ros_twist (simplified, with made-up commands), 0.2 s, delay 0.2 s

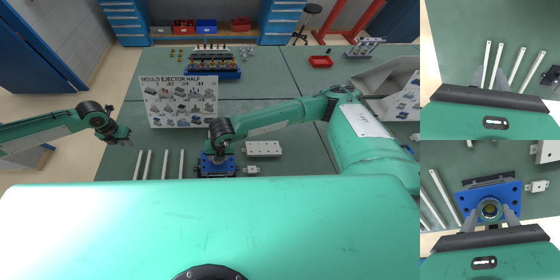R 350 -43 167, -2 1 -100, 0 -100 -1, 59. L 425 374 174, -1 -1 -100, -1 -100 1, 30. Base. Head -2 61. Camera 121 0 746, 48 -1 -88, -3 -100 0

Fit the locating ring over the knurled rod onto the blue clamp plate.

right_twist: {linear: {x: -0.005, y: 0.001, z: -0.029}, angular: {x: 0.00, y: 0.00, z: 0.00}}
right_gripper: {position: 0.050}
left_twist: {linear: {x: 0.000, y: 0.000, z: 0.000}, angular: {x: 0.00, y: 0.00, z: 0.00}}
left_gripper: {position: 0.030}
cmd_vel: {linear: {x: 0.000, y: 0.000}, angular: {z: 0.00}}
head: {pan: 0.00, tilt: 0.00}
